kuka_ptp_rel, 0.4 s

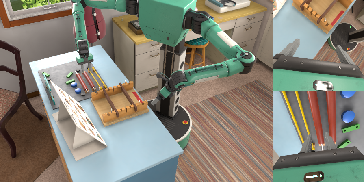R joints 91 73 -122 115 76 -62 -15, 449 -409 95, 0 0 -100, 87 -50 0, 38. L joints 76 61 -83 103 108 -67 -56, 561 244 237, -2 -53 -85, -100 4 1, 110. Torso joints 780. Base. Camera 1602 760 1267, -64 -41 -65, -54 84 0

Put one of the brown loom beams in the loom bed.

R: PTP_REL {A1 -6.01, A2 -3.39, A3 -0.75, A4 -4.29, A5 -3.16, A6 5.88, A7 1.51}
L: PTP_REL {A1 0.01, A2 0.05, A3 0.00, A4 0.09, A5 -0.02, A6 0.02, A7 0.04}
